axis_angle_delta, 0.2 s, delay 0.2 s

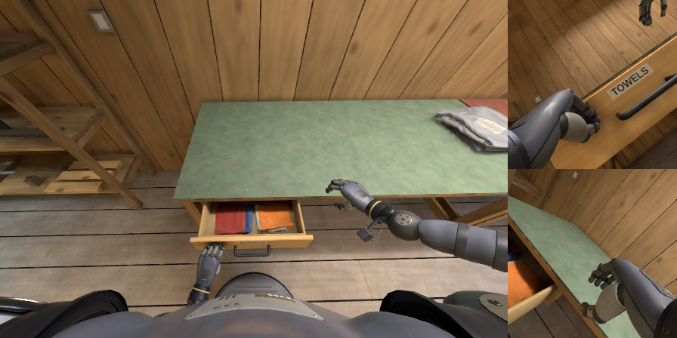R 428 -296 892, 38 18 -91, 81 40 42, 41, tips 15 19 124, 21 74 125, 4 75 125, -13 75 122, -28 77 109. L 291 128 715, 79 -20 -58, -56 15 -82, 0, tips 15 -40 124, 21 -51 125, 5 -46 123, -11 -46 119, -28 -53 110. Base. Head 0 52. Camera 122 -1 1452, 62 0 -79, 0 -100 0

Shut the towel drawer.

right position: 0.2 0.0 -0.1; rotation: -0.27 0.96 -0.01 0.2; thumb: 0.0 0.0 0.0; index: 0.0 0.0 0.0; middle: 0.0 0.0 0.0; ring: 0.0 0.0 0.0; little: 0.0 0.0 0.0
left position: 5.3 0.4 -0.3; rotation: -0.23 -0.61 0.75 3.7; thumb: 0.0 -0.4 -0.1; index: 0.0 0.3 -0.1; middle: -0.1 -0.4 0.2; ring: -0.1 -0.5 0.2; little: 0.0 0.0 0.0
base: 0.0 0.0 0.0
